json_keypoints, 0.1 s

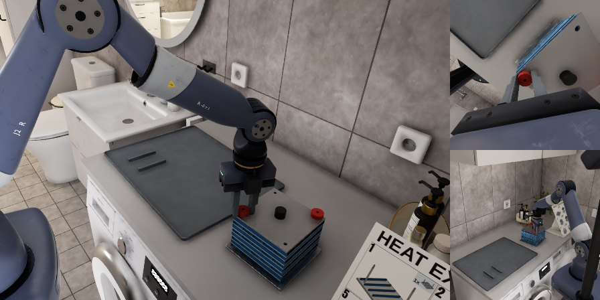R 565 -73 124, 0 0 -100, 98 -21 -1, 29. Base. Camera 239 -547 618, 42 75 -51, 88 -47 5
{"arm": {"points": [566.0, -73.5, 244.4, 541.7, -67.8, 124.5, 589.2, -78.0, 124.3]}, "base": [0.0, 0.0, 0.000]}

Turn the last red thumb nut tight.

{"arm": {"points": [565.9, -73.0, 243.9, 557.3, -67.0, 123.9, 573.0, -79.4, 123.9]}}
